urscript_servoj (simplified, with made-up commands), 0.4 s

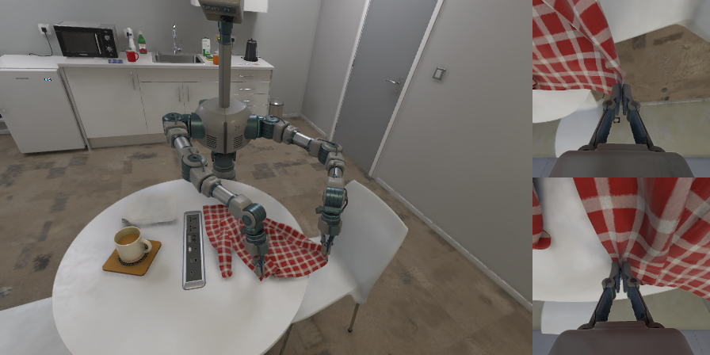R joints 98 -12 -95 31 -96 66 -158, 711 98 769, 31 13 -94, -41 91 -1, 3. L joints 100 45 -88 71 82 -77 26, 685 348 815, 27 0 -96, 1 100 0, 3. Torso joints 203. Base. Camera 1241 -56 1562, -79 20 -57, 18 98 10
right: servoj([1.7035, -0.2156, -1.6564, 0.5453, -1.6743, 1.1551, -2.7651])
right: rq_move(248)
left: servoj([1.7480, 0.7933, -1.5350, 1.2413, 1.4292, -1.3419, 0.4537])
left: rq_move(248)
set_torso([0.203])
set_base([0.000, 0.000, 0.0000])

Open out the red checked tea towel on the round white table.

right: servoj([1.7391, -0.1452, -1.6655, 0.7031, -1.6873, 1.1831, -2.6275])
right: rq_move(243)
left: servoj([1.7655, 0.8051, -1.5306, 1.3023, 1.4155, -1.3592, 0.5018])
left: rq_move(241)
set_base([0.000, 0.000, 0.0001])
